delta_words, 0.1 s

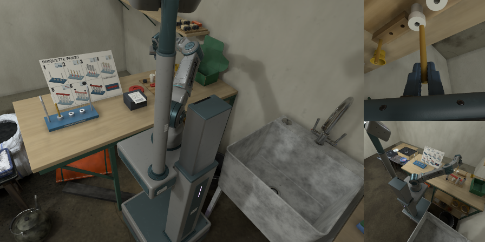R -110 671 1486, -8 81 58, -99 1 -14, 9. Base. Camera 866, 7 65 76, 99 -11 0

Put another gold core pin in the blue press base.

R left 40 up 11 near 40 ccw 3 close 9 B500500500
